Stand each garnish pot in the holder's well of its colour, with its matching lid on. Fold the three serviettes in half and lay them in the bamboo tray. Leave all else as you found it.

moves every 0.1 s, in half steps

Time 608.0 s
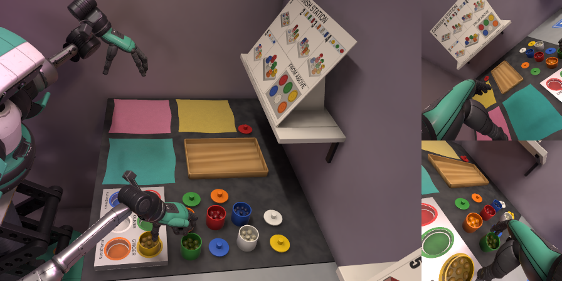C539 R494701393499600500588501547086t515497624i524598626m507598625r490540566l479539559e415665321 L443639494499600501401499488096t515512623i521394624m504394625r487393622l472396602e394644552

R561514499
R551520501
R536520501500502500500
R520514501
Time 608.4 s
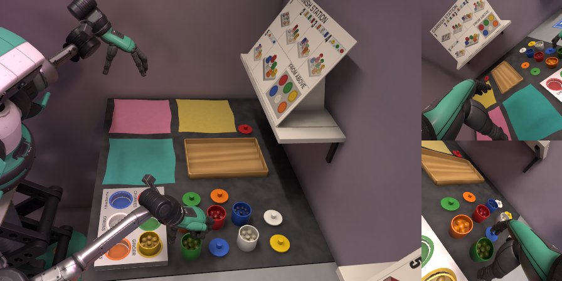C539 R504705393499600500589501545086t515497624i524598626m507598625r490540566l479539559e421667326 L443639494499600501401499488096t515512623i521394624m504394625r487393622l472396602e394644552

R508506501
hold
R498500500500500498500
hold
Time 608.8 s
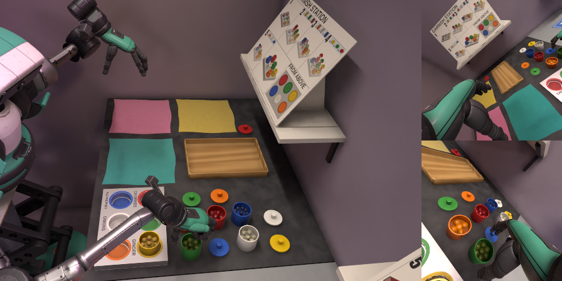C539 R505705394500600500589500545086t515497624i524598626m507598625r490540566l479539559e421668326 L443639494499600501401499488096t515512623i521394624m504394625r487393622l472396602e394644552

hold
R500510500i500499500m500499500
R500520500t500502500i500498500m500498500
R498530502502500500500t500505500i500499500
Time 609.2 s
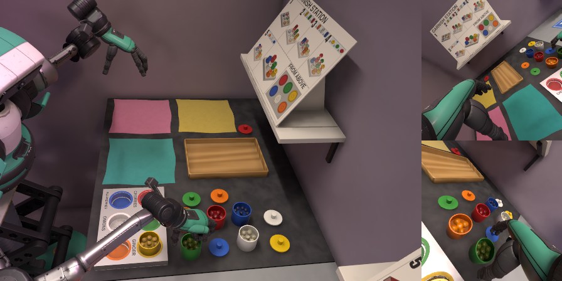C539 R505708394500600500589500545084t515497624i524597626m507597625r490540566l479539559e421668326 L443639494499600501401499488096t515512623i521394624m504394625r487393622l472396602e394644552

R498534502t501509501i500497500m500495500r500501498l500500498
R498534502t500501500i499500500m500499500r499500500l500500501
R500528500t500505500i500497500m500496500r500500499l500500499
R500520500t500497500i500499500m500500501r500500501l500500501
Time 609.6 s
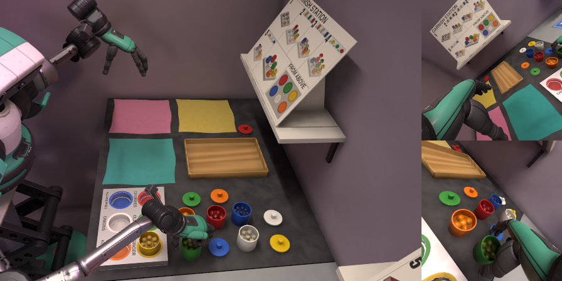C539 R505714394500600500589500545076t515503625i523595626m507594625r490540565l479539559e420670326 L443639494499600501401499488096t515512623i521394624m504394625r487393622l472396602e394644552

R500512500
R500504500m500501500
hold
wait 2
R500500500t500503500i500496500m500495500
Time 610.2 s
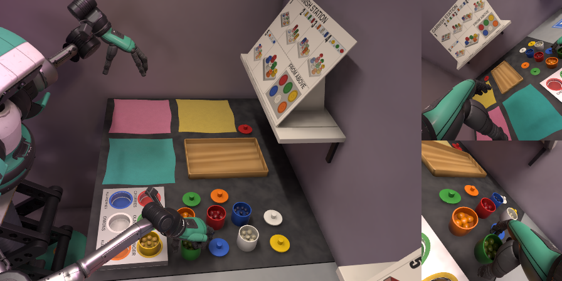C539 R505716394500600500589500545078t515500625i524594626m507594625r490540566l478539559e420671326 L443639494499600501401499488096t515512623i521394624m504394625r487393622l472396602e394644552

hold
Rt500503500i500496500m500495500
Rt500503500i500496500m500495500
Rt500503500i500496500m500495500
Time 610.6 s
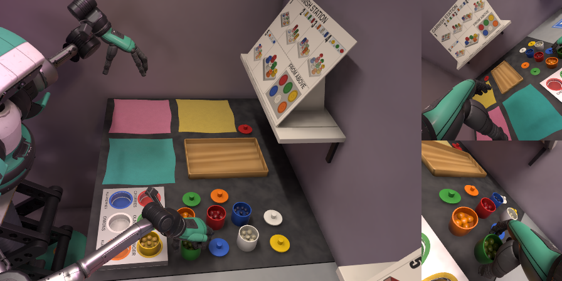C539 R505716394500600500589500545069t515504625i524589626m506588625r490540566l478539559e420671326 L443639494499600501401499488096t515512623i521394624m504394625r487393622l472396602e394644552

Rt500503500i500496500m500495500
Rt500503500i500496500m500495500
Rt500503500i500496500m500495500
Rt500503500i500495500m499500500
